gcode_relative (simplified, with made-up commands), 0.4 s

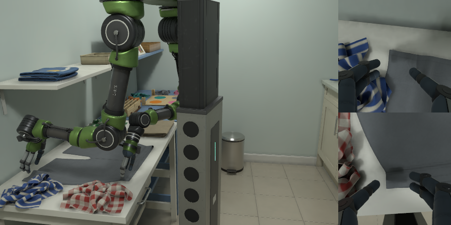R 203 93 844, 25 5 -97, 22 -98 0, 56, tips 0 -37 145, 12 36 146, -12 36 146. L 589 253 877, 34 7 -94, 22 -98 0, 55, tips 0 37 145, 12 -35 146, -12 -36 147. Base. Camera -471 1099 1451, 39 -88 -28, -91 -40 -3

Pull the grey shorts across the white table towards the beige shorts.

T1 G91 G1 X-1.2 Y-1.6 Z-1.3 A-0.6 B1.4 C0.0 S55.9
T2 G91 G1 X3.8 Y-0.6 Z-10.1 A-0.4 B3.7 C0.0 S55.7
